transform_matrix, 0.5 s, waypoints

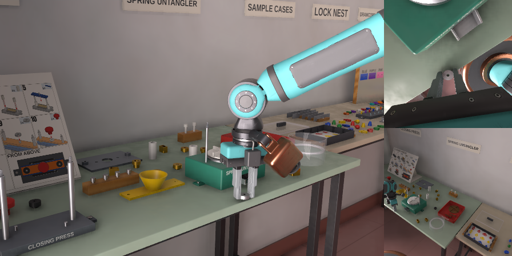R 407 214 17, 0 0 -100, -43 -90 0, 25. Camera -207 982 396, 70 -68 -23, -69 -72 2
matrix: 0.904 -0.427 -0.002 0.407 -0.427 -0.904 -0.002 0.214 -0.001 0.002 -1.000 0.017; gripper: 0.025

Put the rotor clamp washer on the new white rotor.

matrix: 0.819 -0.574 -0.003 0.446 -0.574 -0.819 -0.001 0.190 -0.002 0.002 -1.000 0.104; gripper: 0.019
